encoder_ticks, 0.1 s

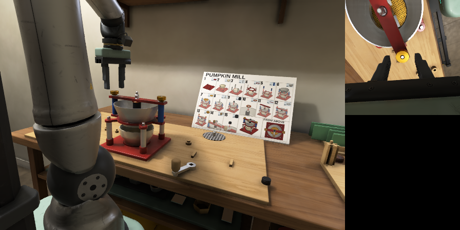R joints 27 -8 52 106 6 78 130, 360 182 1029, 0 0 -100, -96 30 0, 48. Torso joints 357. Base. Camera -199 -274 1117, 89 37 -26, 39 -92 5
2361,1959,2634,3259,2121,2940,3524,48,357,0,0,2048

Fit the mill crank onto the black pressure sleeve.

2388,1924,2612,3241,2145,2983,3396,48,357,0,0,2048
